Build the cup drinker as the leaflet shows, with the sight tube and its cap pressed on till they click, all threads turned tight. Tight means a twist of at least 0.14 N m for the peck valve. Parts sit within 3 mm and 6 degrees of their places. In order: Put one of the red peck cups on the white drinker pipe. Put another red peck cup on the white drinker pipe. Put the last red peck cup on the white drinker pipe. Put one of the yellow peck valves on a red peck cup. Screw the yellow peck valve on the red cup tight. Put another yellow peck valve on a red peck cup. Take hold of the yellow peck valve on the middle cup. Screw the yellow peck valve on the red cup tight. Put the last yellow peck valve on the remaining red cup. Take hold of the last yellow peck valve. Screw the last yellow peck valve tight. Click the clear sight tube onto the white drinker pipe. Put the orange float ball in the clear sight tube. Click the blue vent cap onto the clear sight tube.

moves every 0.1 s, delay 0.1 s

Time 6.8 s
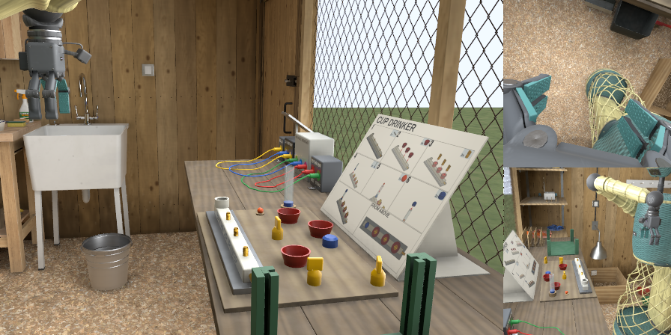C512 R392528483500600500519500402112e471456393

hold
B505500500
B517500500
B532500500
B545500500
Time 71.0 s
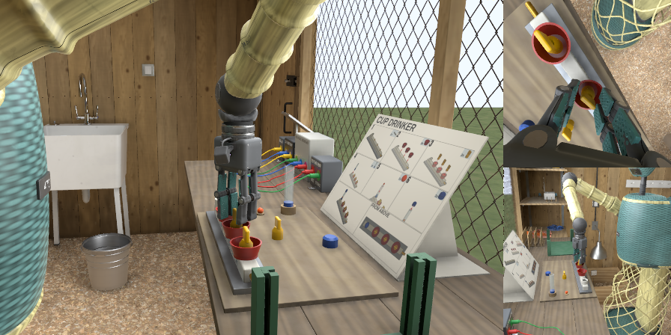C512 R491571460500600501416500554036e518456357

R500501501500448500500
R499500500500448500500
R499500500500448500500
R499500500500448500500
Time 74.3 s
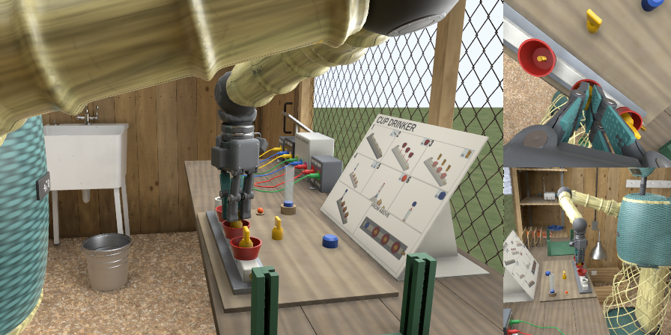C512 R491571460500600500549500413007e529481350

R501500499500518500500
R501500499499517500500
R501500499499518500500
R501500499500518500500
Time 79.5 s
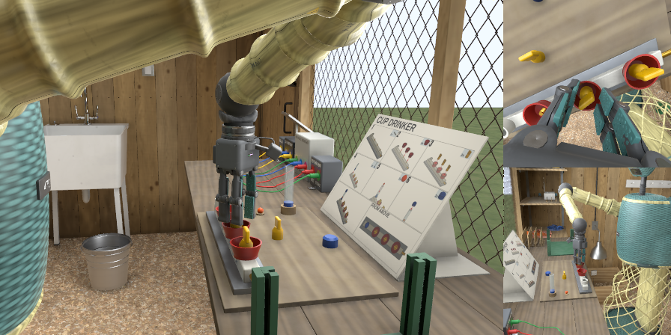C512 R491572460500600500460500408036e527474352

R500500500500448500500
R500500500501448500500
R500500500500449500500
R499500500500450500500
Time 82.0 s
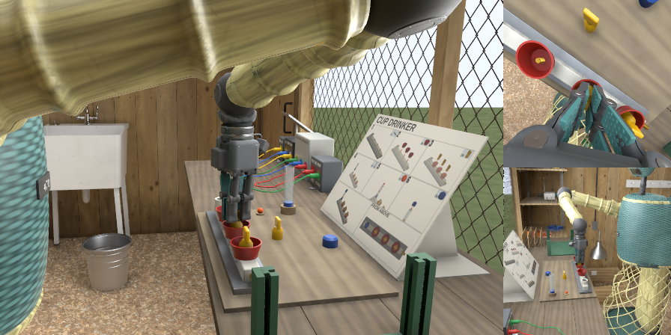C512 R491572460500600500542500409007e529482350

R502500500499552500500
R502500499499553500500
R502500499499553500500
R502500499499552500500
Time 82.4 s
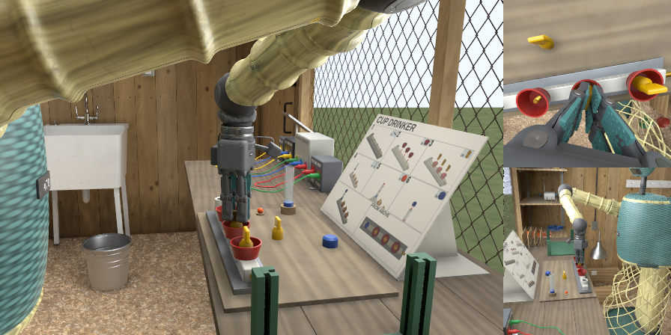C512 R491572461500600500466500406007e527476352

R502500499499552500500
R501500499499552500500
R501500499499553500500
R501500498499553500500e493485503
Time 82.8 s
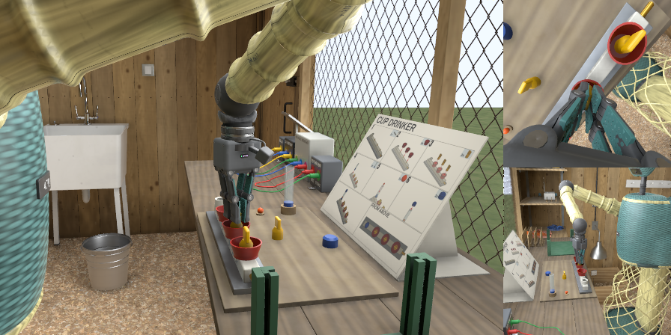C512 R491572461500600500410500457007e525469354

R501500498499552500500
R501500498499552500500
R501500498499553500500
R500500498499554500500
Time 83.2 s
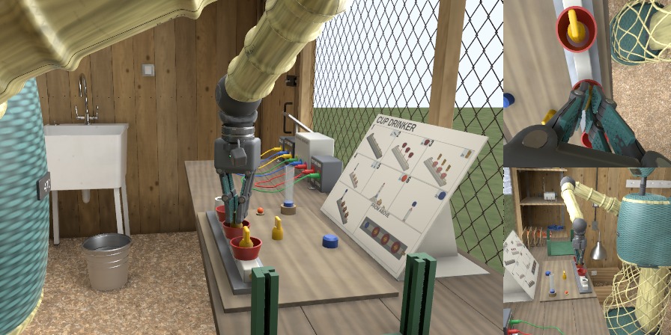C512 R491572461500600501406500533007e521462356

R500499498499555500500
R500499499499554500500
R500499499499555500500
R500499499499555500500
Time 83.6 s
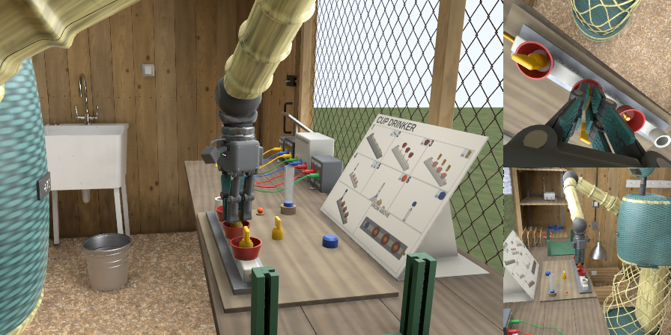C512 R491572461500600501459499591007e516452360

R500499499499555500500
R500499499499555501500
R500499500499556500500
R500499500499556500500
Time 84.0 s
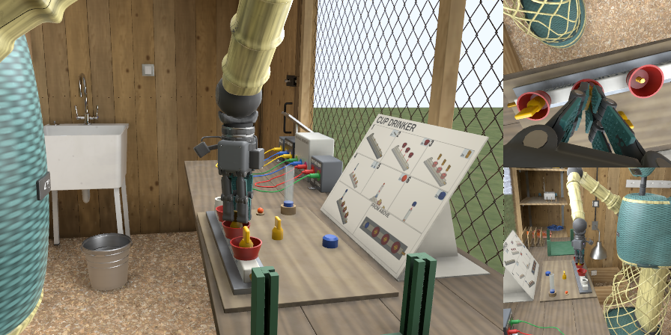C512 R491572460500600500540500591007e507441366

R500499500500556500500
R500499500500547500500e466472523
R500499501499537500500e463473525
R500499501499526500500
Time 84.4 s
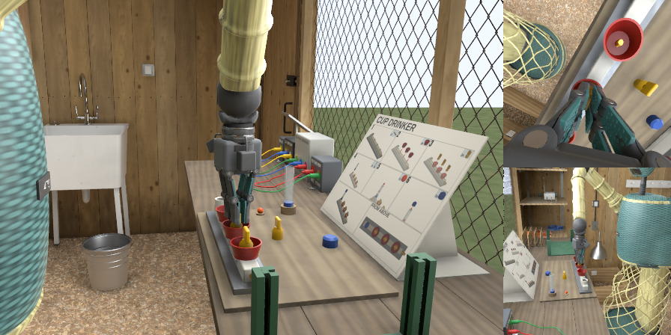C512 R491572460500600500592500539007e495430375

R501499501500516499500
R501499501500508500500
hold
hold
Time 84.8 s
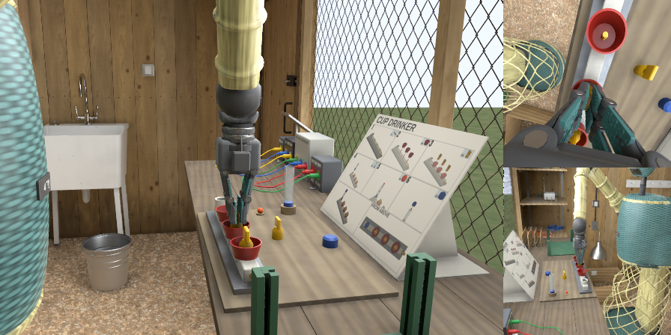C512 R491572460500600500598500519007e488425380

R500500500500500500500
hold
hold
hold
R500500500500500500519
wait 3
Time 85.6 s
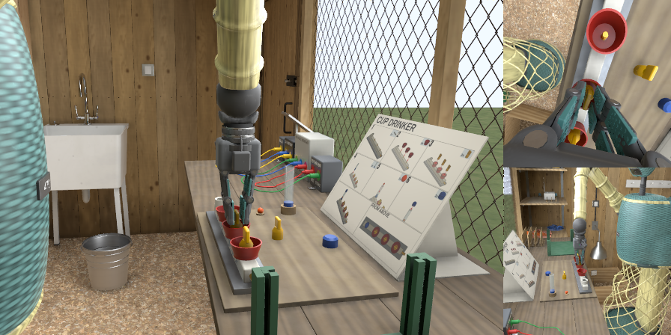C512 R491573460500600500598500520027e488425380

R500496501
R500486501
R502479502500496499500
R504480504500485499500
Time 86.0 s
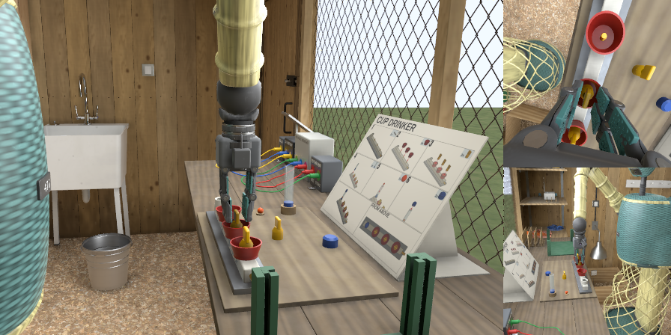C512 R491570460500600500598500520026e488424378

R506487507500474500500
R509495509500464501500
R511499510500458500500
R510501511500456500500
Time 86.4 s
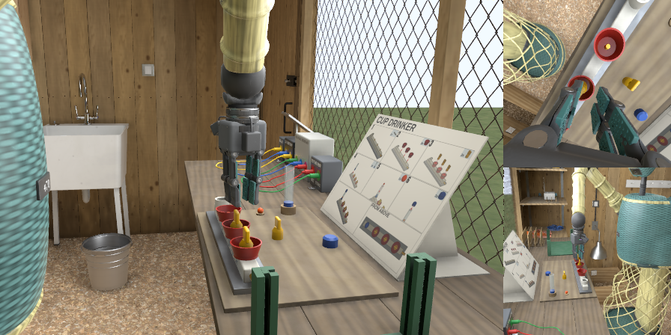C512 R494564463500600500585500553026e495428371

R509500512500456500500
R510501511500455500500
R511501511501455500500
R510501511501456500500
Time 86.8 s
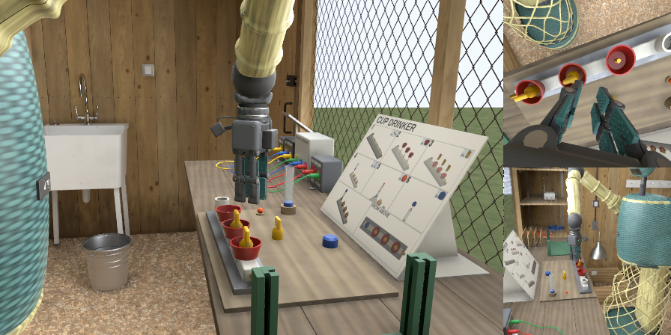C512 R499564468500600500533500594026e507441367

R510500511500456500500
R510500511500456500500
R510501511501455500500
R510501511501455500500
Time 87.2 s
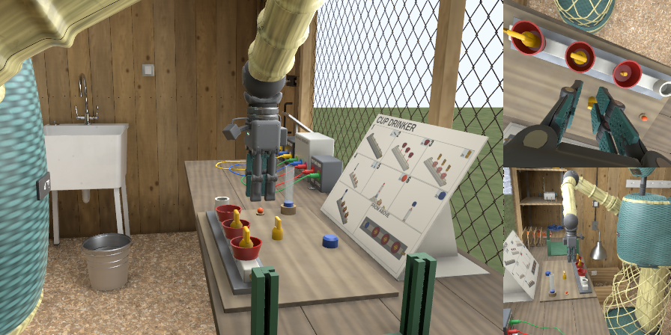C512 R504564472500600500467500594026e515453365

R510500511500456499500
R510500512500456499500
R510500512501455500500
R510500511501455500500
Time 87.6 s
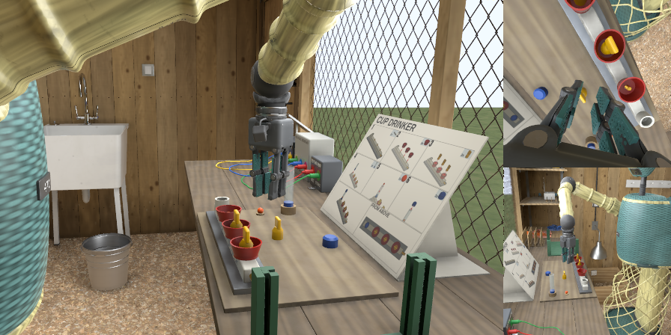C512 R508564477500600500415500553026e521464365

R510502509500458500500
R507508509500465500500
R505514507500474500500
R503517503500487500500
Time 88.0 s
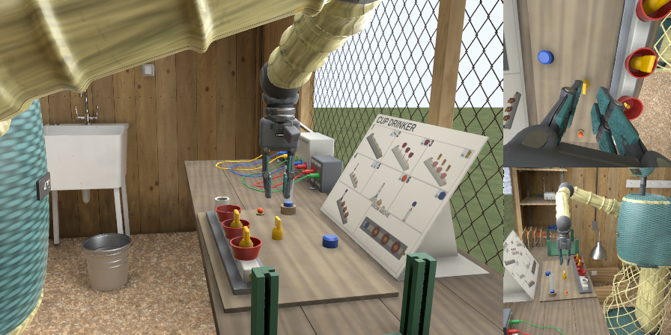C512 R513565481500600500400500494026e524473366

R501516501500496500500
R500509500
R499503500
hold
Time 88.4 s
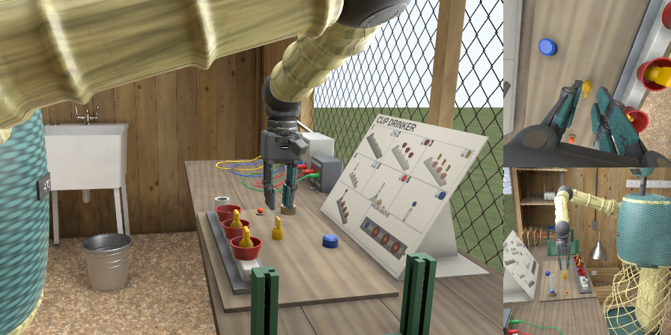C512 R514571482499600500402499482026e525478368

hold
R500507500
R500515501500499500500
R499519501
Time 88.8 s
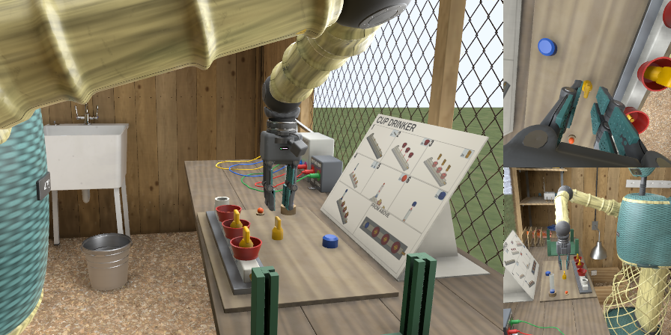C512 R513573482500600500402500482027e525478368

R499518501
R499516500
R500513500
R500507500
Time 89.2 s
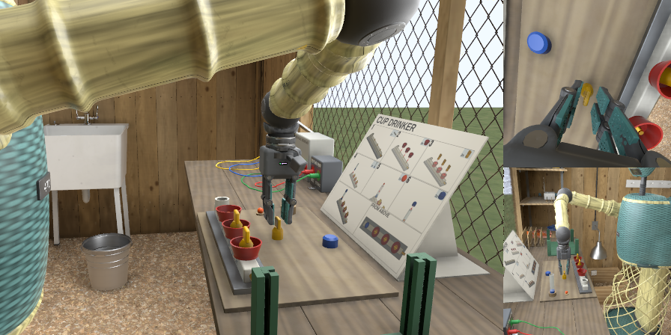C512 R513581482499600500402499481026e526483370

hold
hold
R500499500501500500474
hold
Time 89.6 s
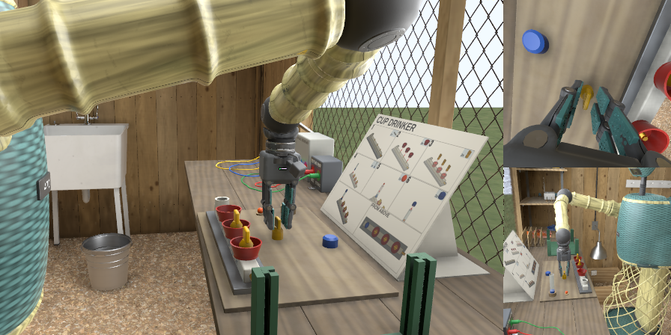C512 R513582482500600500402499481026e526484370

hold
hold
hold
hold
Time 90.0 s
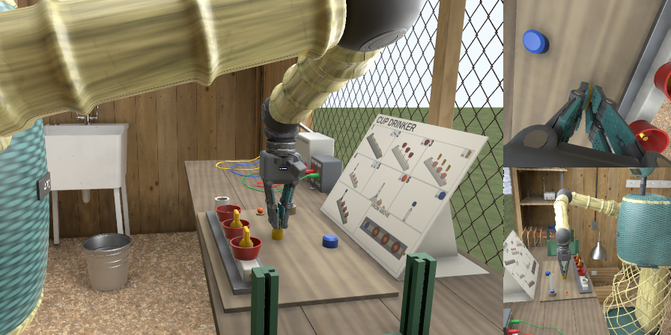C512 R513582482500600500402500481007e526484369

R500488500
R500475500500499500500
R499462500500496499500
R496458500499490500500
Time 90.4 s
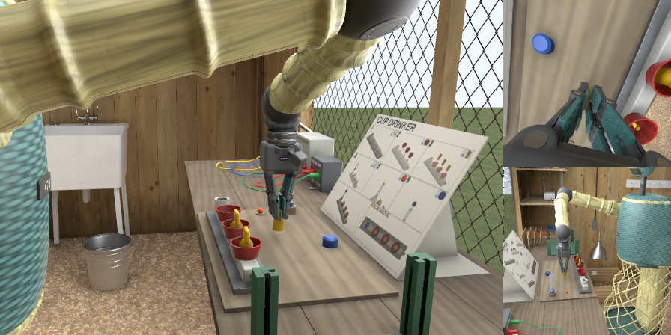C512 R513575482500600501402500480007e526481368

R492466502499477500500
R489481503500465500500
R487493502500459500500
R486498502500456500500
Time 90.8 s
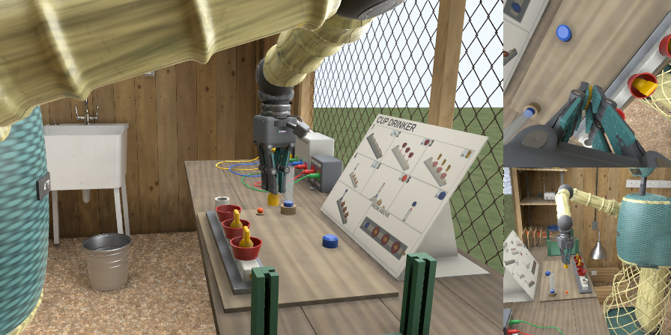C512 R510563483500600500418500443007e525476367

R486501502500455500500
R486501503500454501500
R486500503500454501500
R486500502500454500500
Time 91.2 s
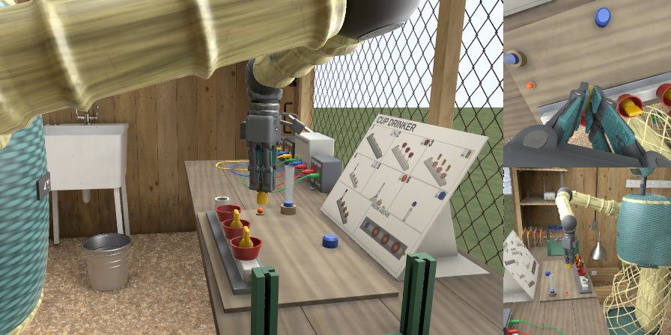C512 R504563484500600500472500404007e526481368

R485500502500455500500
R485500503500455500500
R486500503500455500500
R487500502500455500500
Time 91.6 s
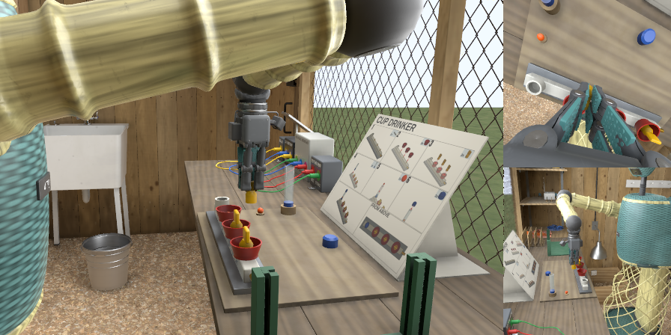C512 R497563486500600500540500408007e527485370

R486500502500454500500
R486500502500454500500
R486500503500455501500
R486500503500455501500
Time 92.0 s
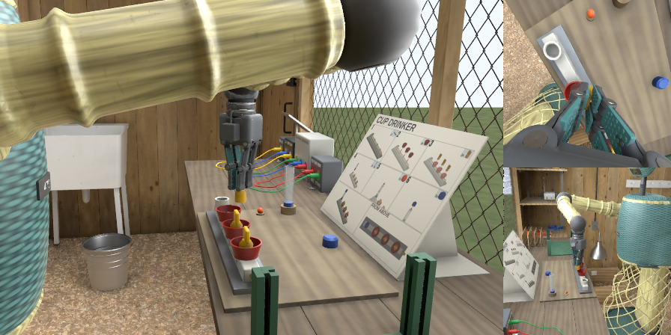C512 R491563487500600500589500455007e527489372

R487500502501458500500
R488501502501463500500
R492504501500474500500
R496507501500486500500
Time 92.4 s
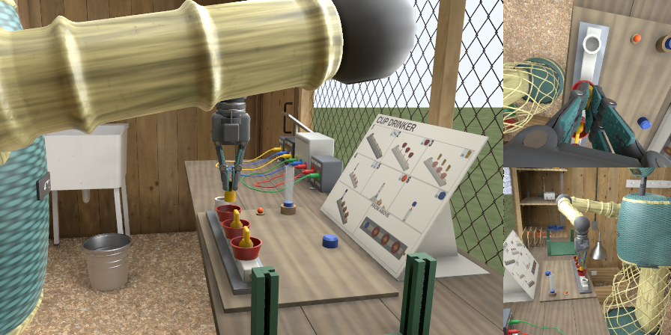C512 R486563488500600500599500513007e527493375

R498506500500494500500
hold
hold
hold
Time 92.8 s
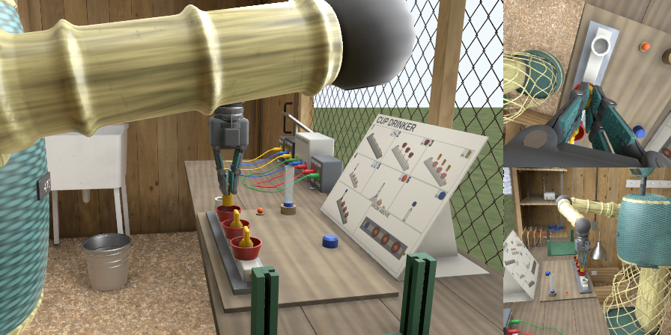C512 R485565488500600500598500521007e527494375

R501503496
R503507491
R503509491
R501509494
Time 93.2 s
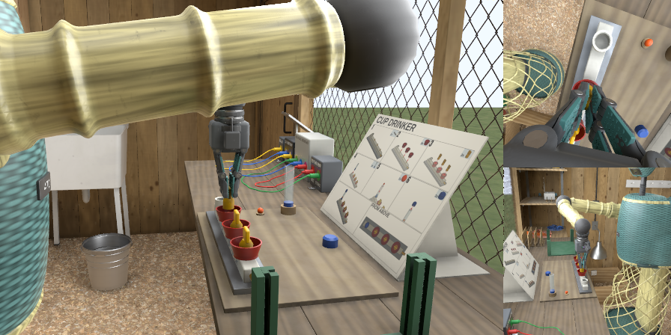C512 R486567486500600500598500521007e528495374

R500509498
R499508500
R500505500
hold
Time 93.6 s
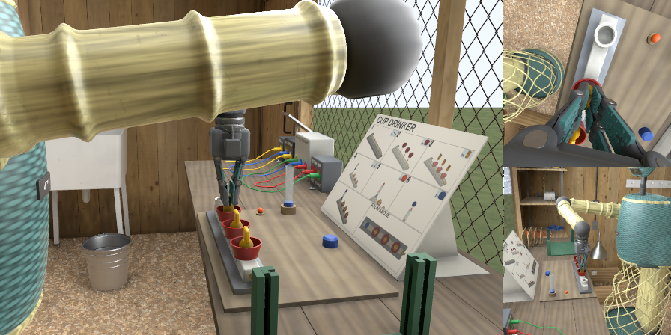C512 R486571485500600500598500521007e528497373

hold
R501501500
R501504500
R500500500
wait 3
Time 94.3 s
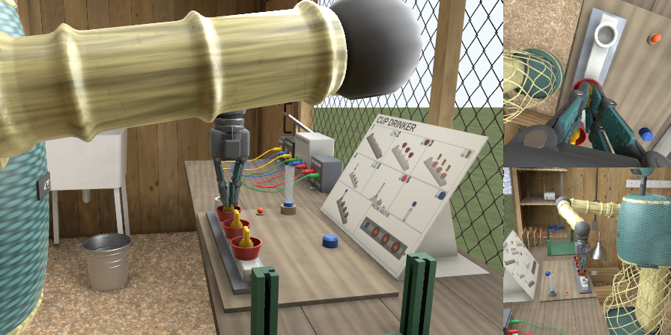C512 R486571485500600500598500521007e528497373

hold
hold
R501500500500521500500
R501500500500542500500
R501500500500550500500
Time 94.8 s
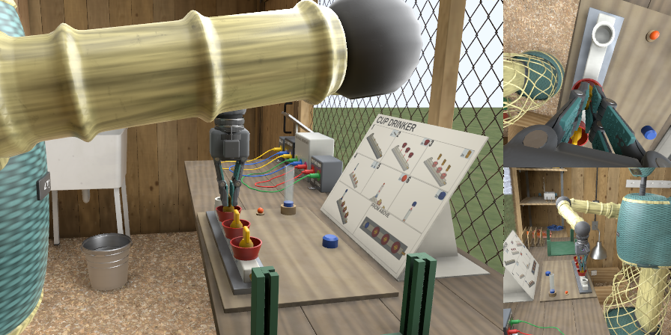C512 R486571485500600500600500509007e528496373

R501500500500550500500
R501500500500551500500e499492499
R501500500500551499500
R502500500499551499500
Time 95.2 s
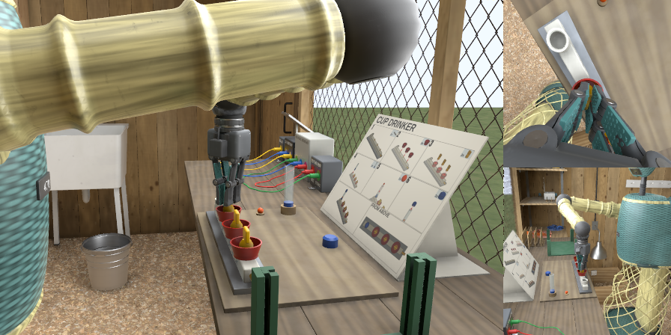C512 R486571485500600500579500438007e527492373

R502500500500551500500
R502500499500550499500
R502500499499551499500e497490502
R502500499499553500500
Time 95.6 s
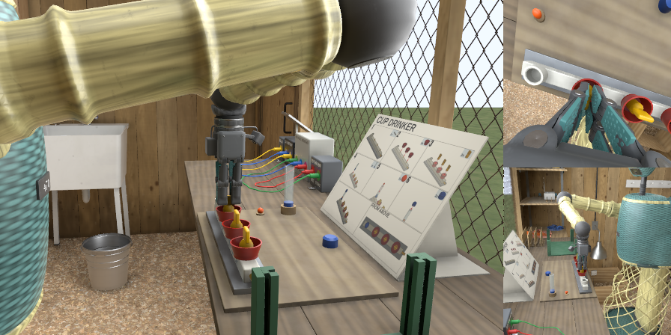C512 R486571485500600500515500401007e526487374

R502500499499553499500
R502500499499553499500
R502500499499553500500
R502500498499553499500
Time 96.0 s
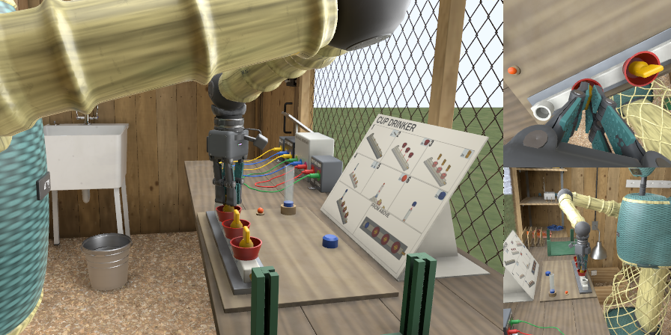C512 R486571485500600500440500420007e525483375

R502500498499553499500
R502500498499553500500
R501500498499553500500
R501500498499553499500
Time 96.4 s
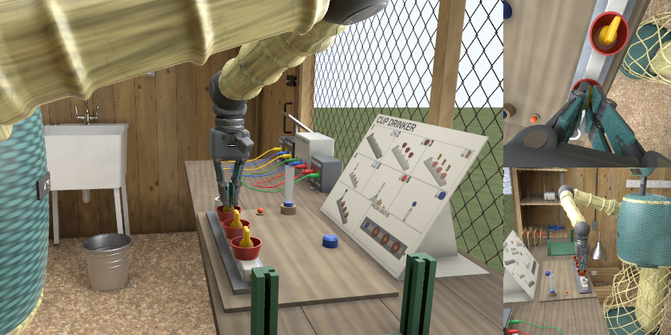C512 R486571485500600501401500486007e522476376

R501500498499553499500
R501499498499553500500
R501499498499553500500
R501499498499553500500
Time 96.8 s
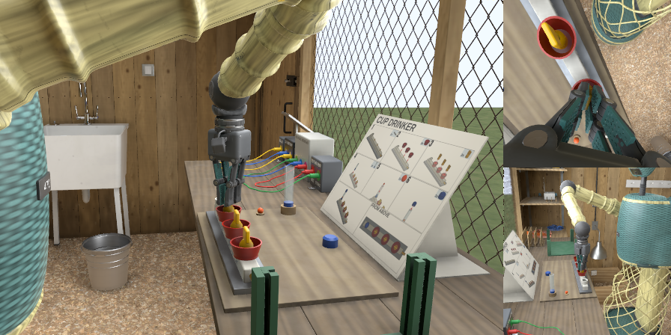C512 R486571485500600501421500561007e518467378

R501499498499553500500e488481507
R500499499499553500500
R500499499499554500500
R500499499499555500500
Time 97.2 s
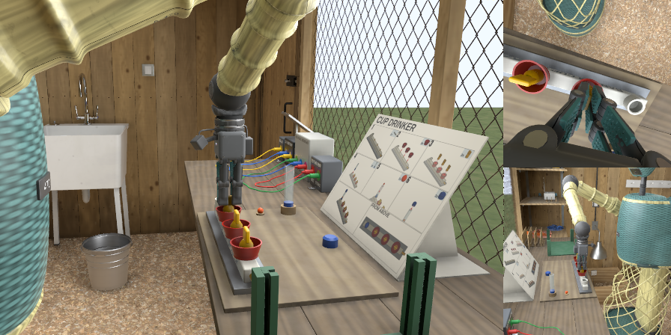C512 R486571485500600501488499599007e513458381

R500499499499555500500
R500499499499556500500
R501499500499557500500
R501499500500553500529
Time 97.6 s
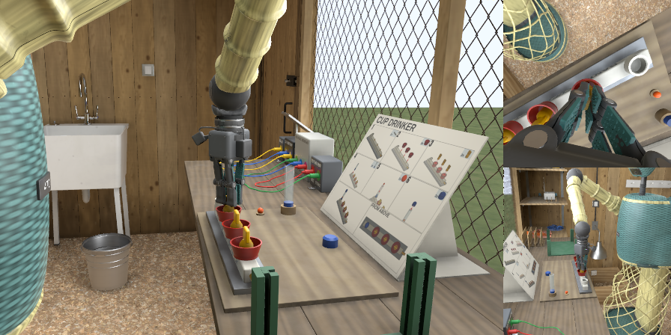C512 R486571485500600500565500576007e505447386

R501499500500537500500e475477512
R500499500500519500500e474479513
R500499500500500500500
R500499500500486500500
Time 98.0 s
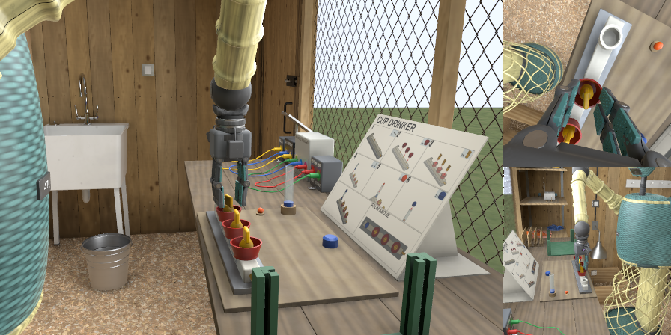C512 R486571485500600500596500529036e494437391

R501500500500475500500
R501501499500465500500
R499501500500454500500
R499500500500447500500
